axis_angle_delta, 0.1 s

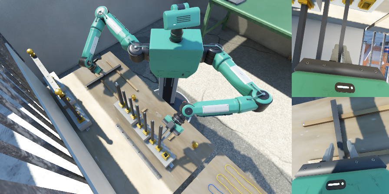R 25 -553 70, -35 36 -87, 71 70 0, 40. L 619 -72 226, 60 -62 -50, 72 70 0, 12. Base. Camera 939 -102 1121, -54 -7 -84, -7 100 -3

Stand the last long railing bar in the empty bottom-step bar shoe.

right position: -0.2 -0.1 -2.9
left position: -0.1 0.0 -2.3; rotation: -0.95 0.25 -0.18 0.2; gripper: 0.0
base: 0.0 0.0 0.0
